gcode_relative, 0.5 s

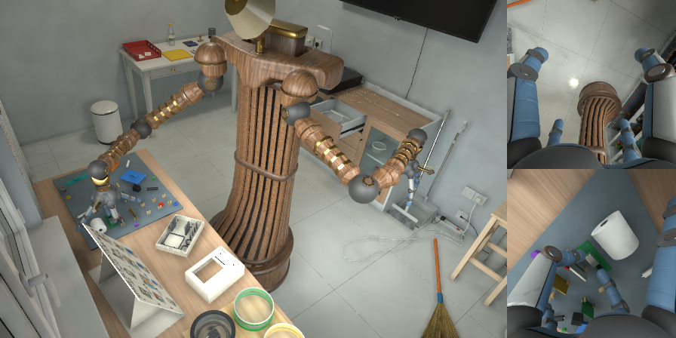R 714 -319 45, 0 0 -100, -21 -98 0, 38, tips 0 -29 179, 146 0 158, 0 29 179, -146 0 157. L -153 714 211, 0 -1 -100, 66 75 0, 195, tips 0 110 179, 110 0 179, 0 -110 179, -110 0 179. Base. Camera 1322 837 1279, -66 -42 -62, -58 82 6

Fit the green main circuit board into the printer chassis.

T1 G91 G1 X0.0 Y0.4 Z-13.2 A0.0 B0.0 C0.0 S38.9
